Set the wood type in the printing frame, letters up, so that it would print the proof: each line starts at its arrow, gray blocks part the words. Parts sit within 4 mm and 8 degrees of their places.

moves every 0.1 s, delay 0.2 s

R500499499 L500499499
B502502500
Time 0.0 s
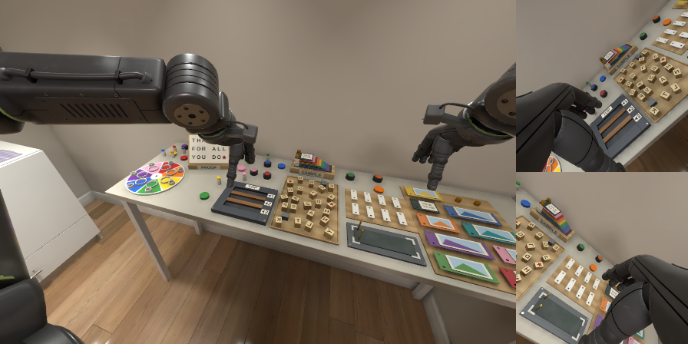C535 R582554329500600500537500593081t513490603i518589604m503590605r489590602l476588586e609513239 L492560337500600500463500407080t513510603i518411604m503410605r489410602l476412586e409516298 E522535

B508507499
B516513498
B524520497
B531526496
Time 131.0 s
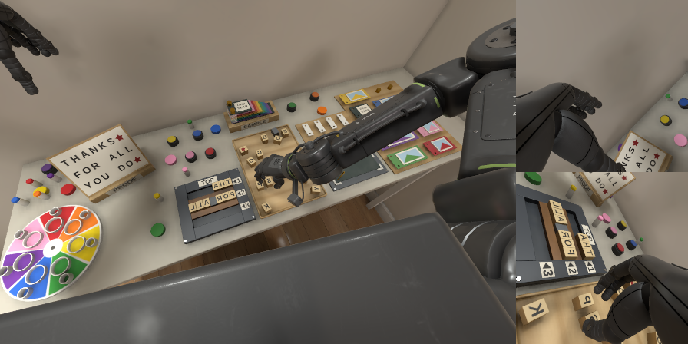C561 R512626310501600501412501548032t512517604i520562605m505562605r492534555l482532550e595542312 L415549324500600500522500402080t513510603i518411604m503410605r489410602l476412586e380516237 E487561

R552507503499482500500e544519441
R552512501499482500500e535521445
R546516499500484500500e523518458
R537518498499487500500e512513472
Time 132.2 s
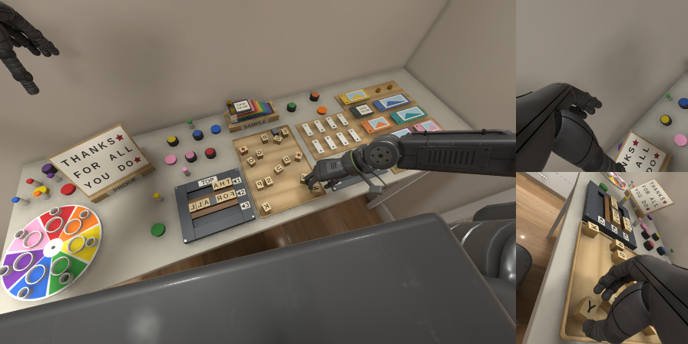C561 R547635312500600500400500508032t512517604i520562605m505562605r492534555l482532550e622551279 L415549324500600500522500402080t513510603i518411604m503410605r489410602l476412586e380515237 E487561

R497503499
R497505499
R499506499
R500506499
R500506499e498504502
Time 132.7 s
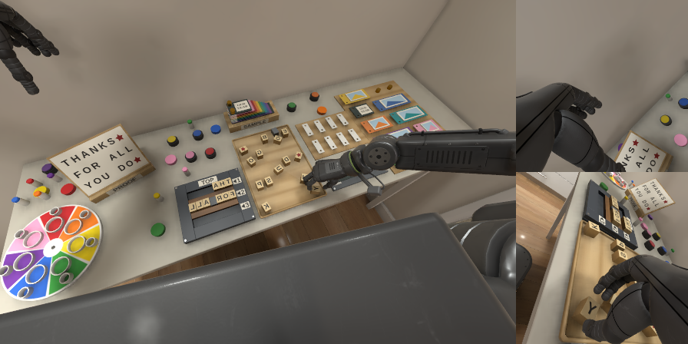C561 R546636312500600500400500508032t512517604i520562605m505562605r492534555l482532550e622551280 L415549324500600500522500402080t513510603i518411604m503410605r489410602l476412586e380515237 E487561

R500506499
R500504499
hold
hold
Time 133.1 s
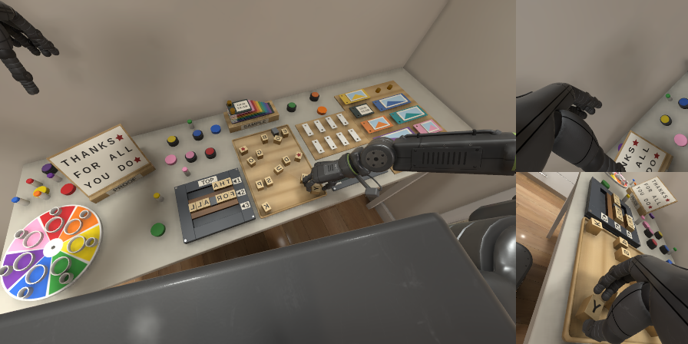C561 R546639312500600500400500508032t512517604i520562605m505562605r492534555l482532550e621552281 L415549324500600500522500402080t513510603i518411604m503410605r489410602l476412586e380515237 E487561

Ri500499500m500499500
R500500499t501505500i500495500m500495500
hold
Ri500495500m500495500
R500499499t500504500i500496500m500496500
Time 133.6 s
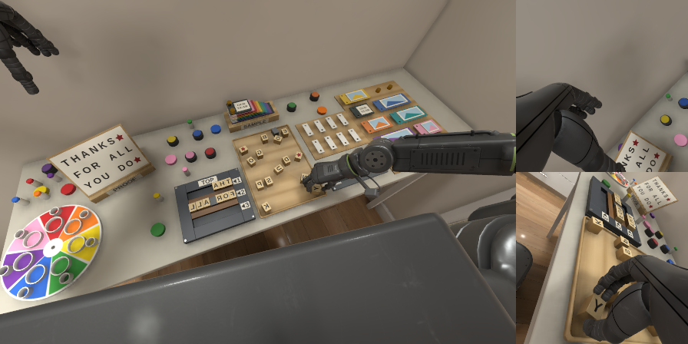C561 R546639312500600500400500508027t512519604i520559605m505560605r492534555l482532550e621552282 L415549324500600500522500402080t513510603i518411604m503410605r489410602l476412586e380515237 E487561

R500493499t500503499i500498499m500498499l500500499
R500486499t501508498i499496499m500497498r500500498l500500498
R499476499t501512497i499495499m500495498l501500498e506500483
R497469500500501500500i499495499r500500497l501500498e506500483
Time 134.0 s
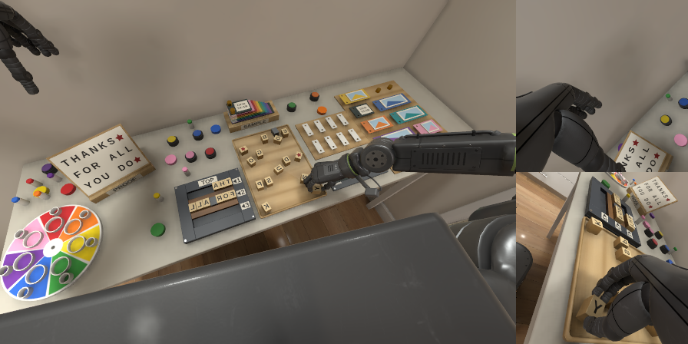C561 R546638312500600500400500508023t513521604i520557605m506557605r492534555l482532550e621552281 L415549324500600500522500402080t513510603i518411604m503410605r489410602l476412586e380515237 E487561

R491469506500504500500i500494498m499494498l501500498e502499493
R481473514500509500500t501511497i500493498r500500498e496498509
R465483522500515500500r500500498l500500498
R452491527500521500500i499494499r500500498l500500498
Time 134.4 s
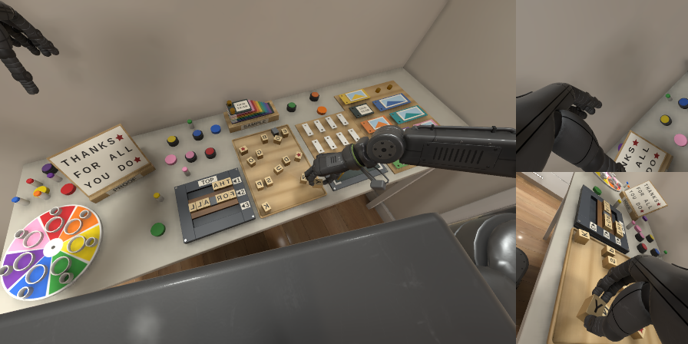C561 R544628313500600500401500511022t513522604i520556605m505557605r492534552l483532547e623552276 L415549324500600500522500402080t513510603i518411604m503410605r489410602l476412586e380515237 E487561

R440497525500527500500
R434498518501531500500r500500498l500500498
R432499506501533501500
R434498494502534501500
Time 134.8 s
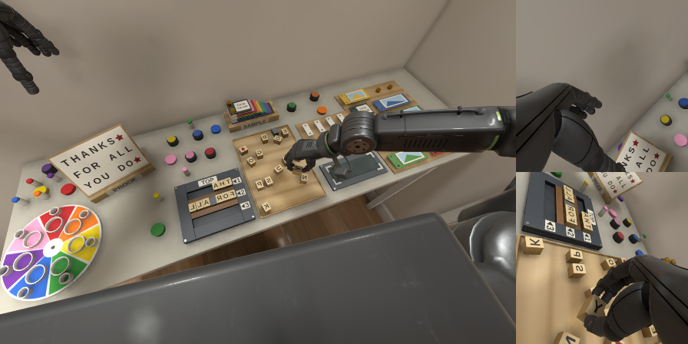C561 R527625322502600499407502537022t513522604i520556605m505556605r492533550l483533545e616552291 L415549324500600500522500402080t513510603i518411604m503410605r489410602l476412586e380515237 E487561

R437499480502534502500t500511497r499501499l500501499e436535546
R442500468502533502500e426536541
R452503462501528502500e423523536
R461505459500522501500e409481540
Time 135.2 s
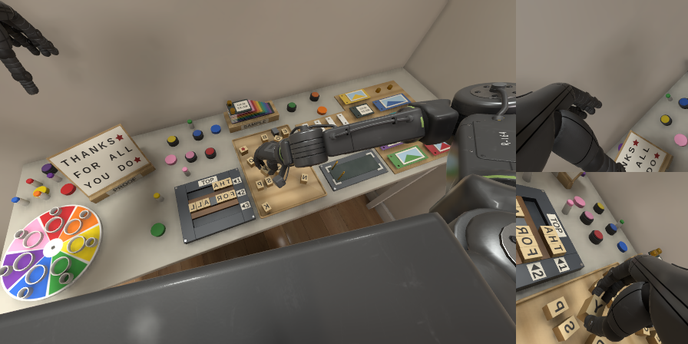C561 R504625320501600499430502571022t513522604i520556605m505556605r492534549l482533544e597562310 L415549324500600500522500402080t513510603i518411604m503410605r489410602l476412586e380515237 E487561

R469507462500518501500r500501499l500501499e388434538
R477509465501517499500e372416522 Le500499500
R482513467501517498500e372429497
R488513472501513498500e402458484
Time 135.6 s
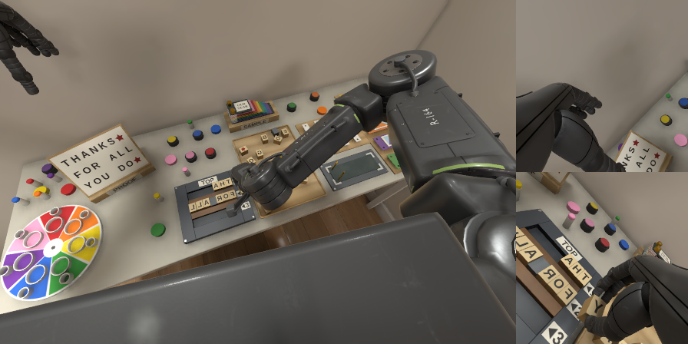C561 R489627305498600499452500588022t512522604i520556605m505556605r491535548l482534543e565559324 L415549324500600500522500402080t513510603i518411604m503410605r489410602l476412586e380516237 E487561

R494511481500508499500e442481485
R499507491e474494491
hold
R501501499500501500500
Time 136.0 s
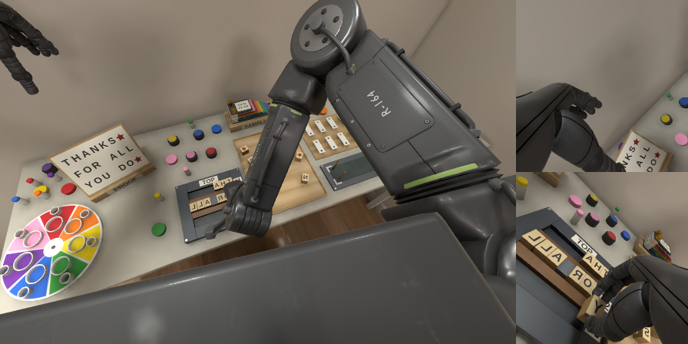C561 R485631297500600500465500594022t512522604i520556605m505556605r492535547l482534543e529541322 L415549324500600500522500402080t513510603i518411604m503410605r489410602l476412586e381515237 E487561

hold
hold
R501500499
hold
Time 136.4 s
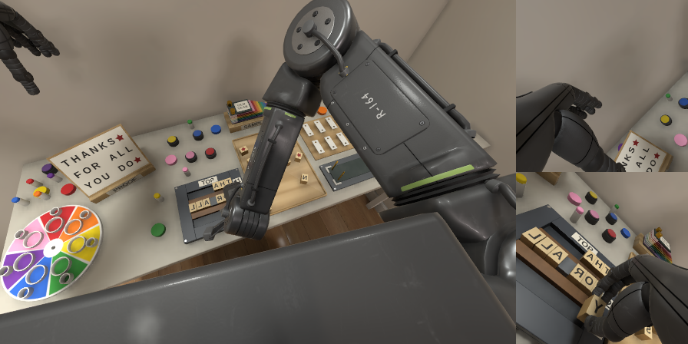C561 R485632296500600500466500594022t512522604i520556605m505556605r492535547l482534543e526541321 L415549324500600500522500402080t513510603i518411604m503410605r489410602l476412586e380515237 E487561

hold
R501501500499500503500
R501503500498500504500e511508504
R502505500
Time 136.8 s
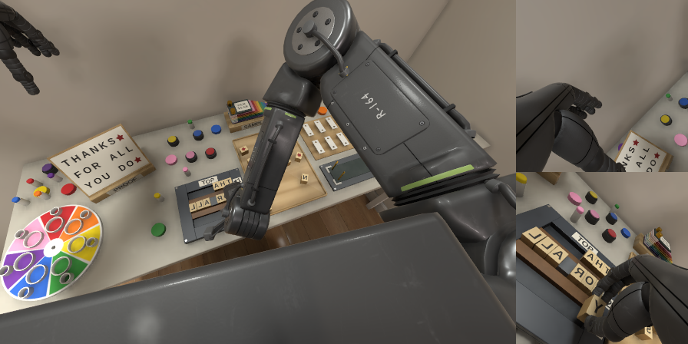C561 R485632296500600500466500594022t512522604i520556605m505556605r492535547l482534543e526541321 L415549324500600500522500402080t513510603i518411604m503410605r489410602l476412586e380515237 E487561

R503506500
R503506500500500501500
R503506500
R502505500m500495499r500501499l500501500
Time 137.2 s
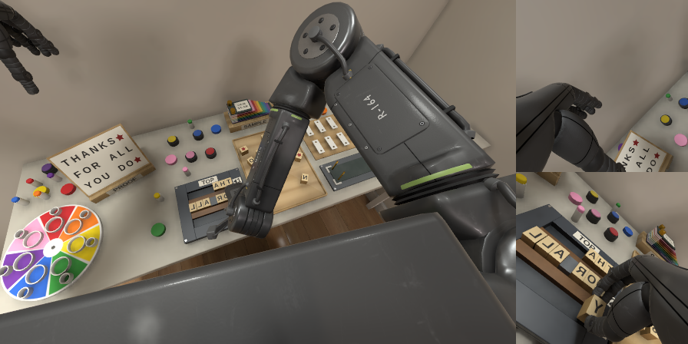C561 R485634296497600498466500594022t512522604i520556605m505556605r492535547l482534543e528543322 L415549324500600500522500402080t513510603i518411604m503410605r489410602l476412586e380515237 E487561

R502505500
R502506500
R502506499
R502505499
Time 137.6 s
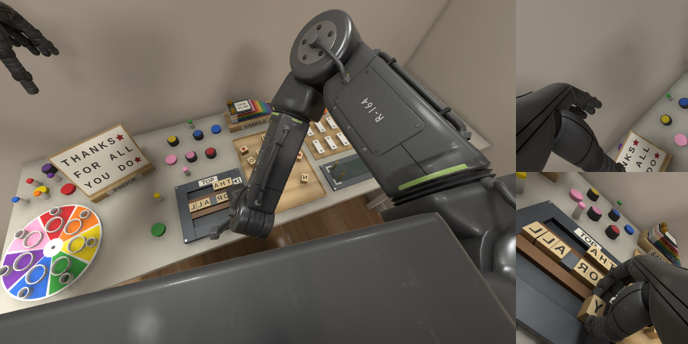C561 R486636297496600498466500594022t512522604i520556605m505557605r492536547l482535543e529545323 L415549324500600500522500402080t513510603i518411604m503410605r489410602l476412586e380515237 E487561

R502503499
hold
hold
hold
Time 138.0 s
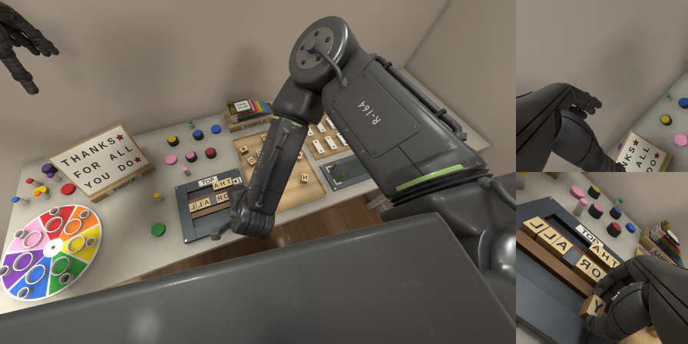C561 R486638297496600498466500594022t512522604i520556606m505557605r492536547l482535543e529547323 L415549324500600500522500402080t513510603i518411604m503410605r489410602l476412586e380515237 E487561

hold
Rt501510498
R501501499t501504499i500498499m500498499
Rt500499500i500501500m500501500
R501500499t500499500
R501495500t500498500i500502500m500502500
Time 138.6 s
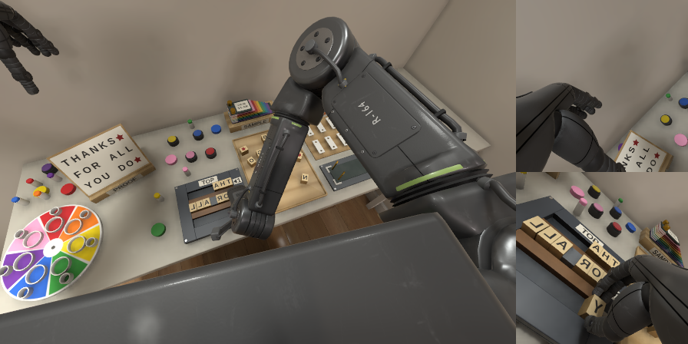C561 R486638297496600498467500594022t512522604i520557605m505557605r492536547l482535543e529547323 L415549324500600500522500402080t513510603i518411604m503410605r489410602l476412586e380515237 E487561

R501489500t500498500i500502500m500503500
R501481501t500497500i500503500m500504500
R502476503t500498500i500504500r500500501l500500501
R504475510500498500500i500503500r500497503l501497503e514472501
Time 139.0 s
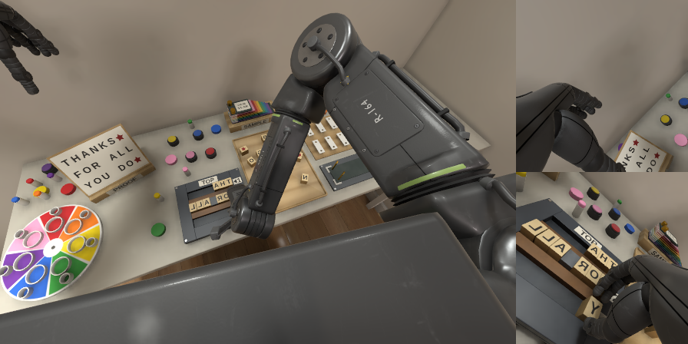C561 R486636297496600498467500594027t512519604i520559605m505560605r492536547l482535543e529546323 L415549324500600500522500402080t513510603i518411604m503410605r489410602l476412586e380515237 E487561

R506478519500495500500t500499500i500501500r500498505l500499503e523470502
R509486532501492499500r500499503l501498505e543480507
R512493543501489499500r500500502e559496507
R515498552501487499500r500501503l500499503e568502505
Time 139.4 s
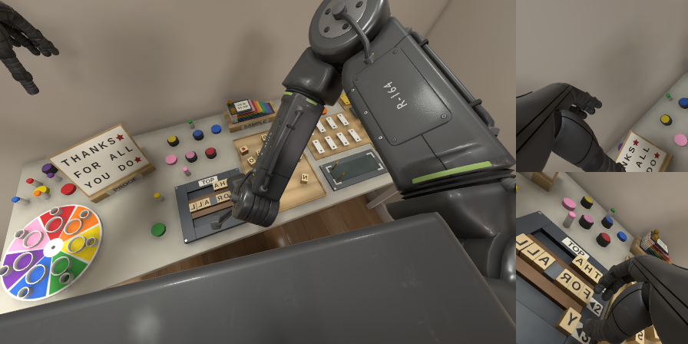C561 R487628302496600498463500593032t512518604i520562606m505562606r492534550l482534545e534537323 L415549324500600500522500402080t513510603i518411604m503410605r489410602l476412586e380515237 E487561

R517501556501486499500e568508500
R516506555501486499500r500501503l500500502e563515497
R515511552501487499500r500500502e552522495
R512514543502489499500e537524495
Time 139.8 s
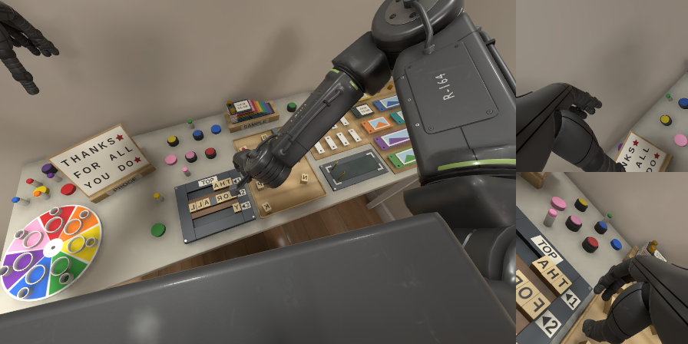C561 R492627320499600499449500586032t512517604i520562606m505562606r492535553l482533549e556536325 L415549324500600500522500402080t513510603i518411604m503410605r489410602l476412586e380515237 E487561

R510516533502492499500r500499501e524523496
R506515519e516522497
R504511509500498500500e508518497
R502507502e503510499
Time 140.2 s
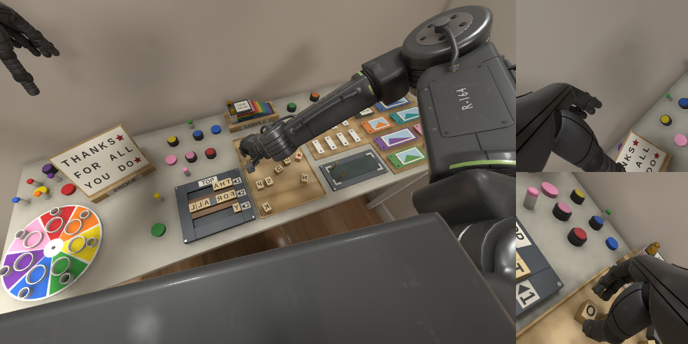C561 R496633335500600500438500578032t512517604i520562606m505562606r492534555l482533550e571545323 L415549324500600500522500402080t513510603i518411604m503410605r489410602l476412586e380516237 E487561

hold
R500500499
hold
hold
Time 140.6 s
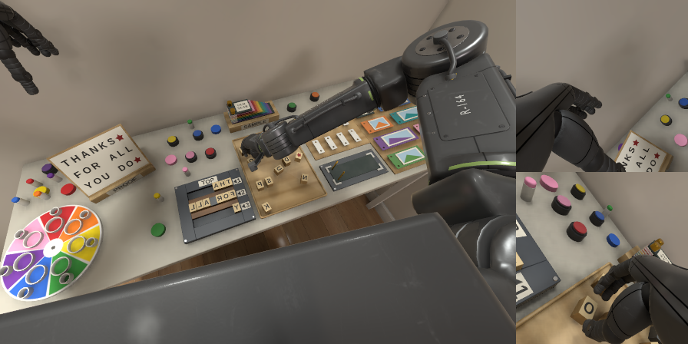C561 R496635337500600500437501578032t512517604i520562606m505562606r492534555l482533550e574548323 L415549324500600500522500402080t513510603i518411604m503410605r489410602l476412586e380515237 E487561

hold
R500502500
R500504500501499500500e502510499
R500506500
R500506500
R500506499
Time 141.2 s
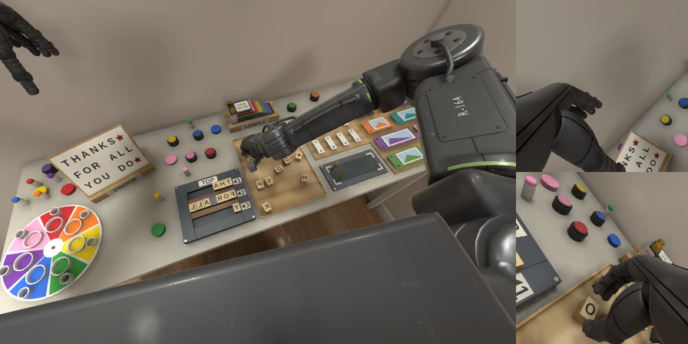C561 R496636337500600500437500577032t512517604i520562606m505562606r492534555l482533550e574550323 L415549324500600500522500402080t513510603i518411604m503410605r489410602l476412586e380515237 E487561

R500506499e501510499
R501506499
hold
hold
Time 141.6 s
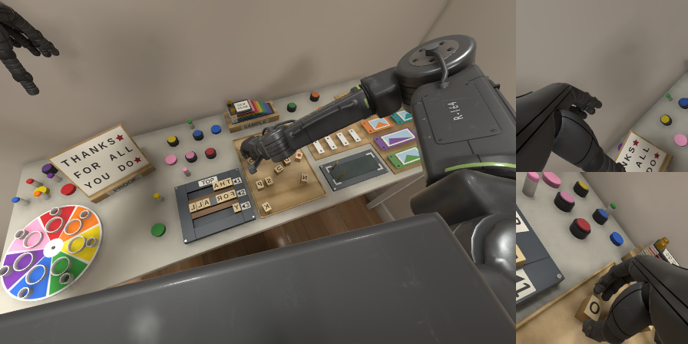C561 R496639337500600500437500577032t512517604i520562606m505562606r492534555l482533550e574553323 L415549324500600500522500402080t513510603i518411604m503410605r489410602l476412586e380515237 E487561

hold
Ri500498500m500498500
R500500499t500504501i500494500m500494500
hold
Rt500504500i500495500m500494500
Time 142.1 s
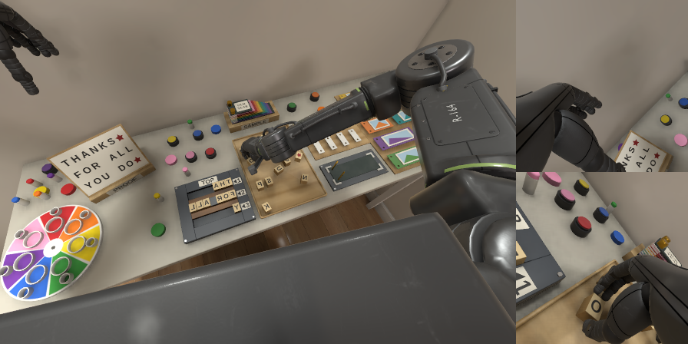C561 R496639337500600500437500577031t512517604i520561606m505561606r492534555l482533550e575554322 L415549324500600500522500402080t513510603i518411604m503410605r489410602l476412586e380515237 E487561

R501494499i500498499m500499499
R501486499t501507498i500497499m500497499r500500499l500500499
R501476499t501512497i499495499m500496498r500500497l501500498
R500470497t501513497i499494499m500495498
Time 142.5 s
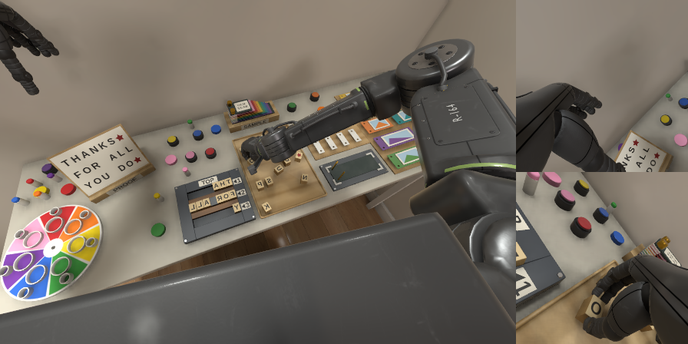C561 R496638337500600500437500577024t512520605i520556605m505557605r492534555l482533550e575554322 L415549324500600500522500402080t513510603i518411604m503410605r489410602l476412586e380515237 E487561

R498470491500502500500m500494498l501500498e501480500 Le500500500
R494474482500504500500i499493498r500500498l501500498e496484502
R489483468499507500500m500494498r500500498e487495504
R484491456500510500500r500500498l500500498e475509506
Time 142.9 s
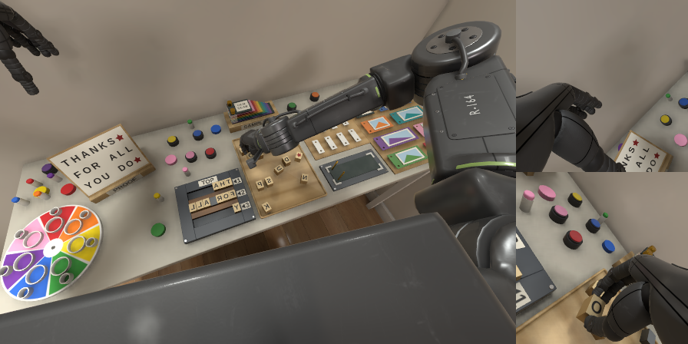C561 R495628335500600501438500578022t512522604i520556605m505556605r492534553l483533548e576548322 L415549324500600500522500402080t513510603i518411604m503410605r489410602l476412586e380515237 E487561

R480498444500513500500e461519509
R477501437500514500500t501512497r500500498l500500498e441513510
R476506435499514500500e417495507
R478509438500513500500e395470497
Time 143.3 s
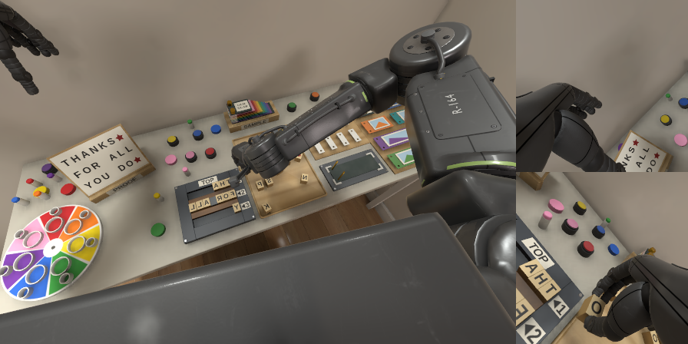C561 R489625319500600500449500586022t512522604i520555605m506556605r492534551l482533546e568549324 L415549324500600500522500402080t513510603i518411604m503410605r489410602l476412586e380515237 E487561

R483512450500511500500r500501498l500501499e399465486
R489514463501509500500e416472479
R494512478500506500500e448488482
R498509488e474498490
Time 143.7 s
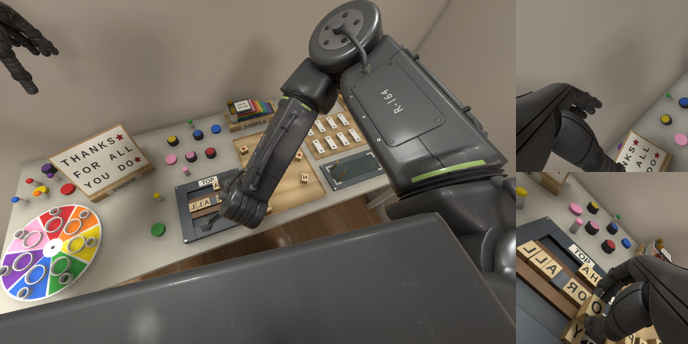C561 R482629299500600500462500593022t512522604i520555605m506556605r492534549l482533544e536543324 L415549324500600500522500402080t513510603i518411604m503410605r489410602l476412586e381515237 E487561

hold
R501502498r499501499l500501499
hold
R500500499
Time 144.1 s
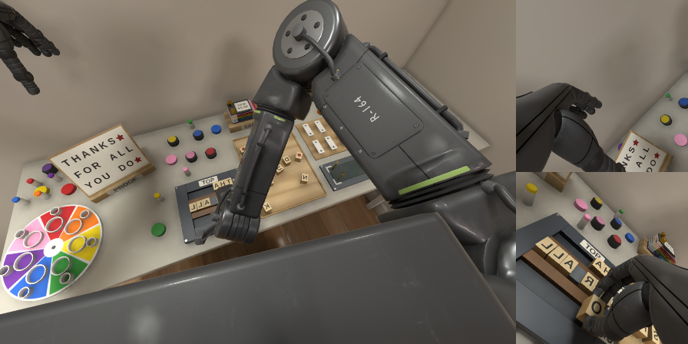C561 R480632294500600500466500594022t512522604i520555605m506556605r492535548l482534544e522541320 L415549324500600500522500402080t513510603i518411604m503410605r489410602l476412586e380515237 E487561

hold
R501500500500501500500
R500501501500502500500
R500503501500503500500e496501498
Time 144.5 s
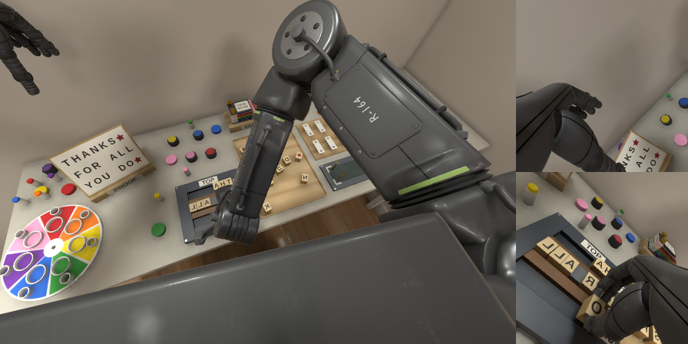C561 R480633294500600500466500594022t512522604i520555605m506556605r491535547l482535543e522541320 L415549324500600500522500402080t513510603i518411604m503410605r489410602l476412586e380515237 E487561

R500505500
R501506500
R502506500
R503506500
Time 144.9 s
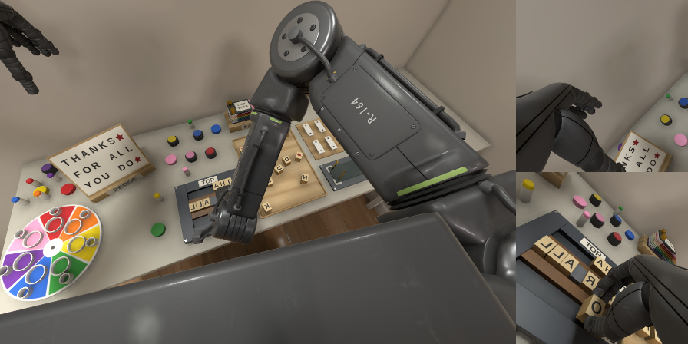C561 R480634295500600500468500595022t512522604i520555605m506556605r491535547l482535543e521542319 L415549324500600500522500402080t513510603i518411604m503410605r489410602l476412586e380515237 E487561

R503506500
R502506500
R502505500
R502505500
